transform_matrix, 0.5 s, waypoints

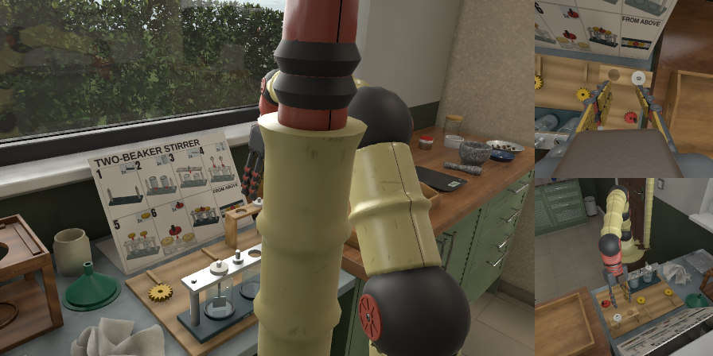R 734 26 189, 22 10 -97, 61 -79 6, 50. Base. Camera -194 260 601, 89 -25 -38, -25 -97 4
matrix: 0.758 0.612 0.225 0.734 0.606 -0.788 0.103 0.026 0.240 0.058 -0.969 0.189; gripper: 0.050
base: 0.000 0.000 0.000

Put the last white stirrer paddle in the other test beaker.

matrix: 0.794 0.584 0.168 0.776 0.572 -0.812 0.116 0.005 0.204 0.004 -0.979 0.174
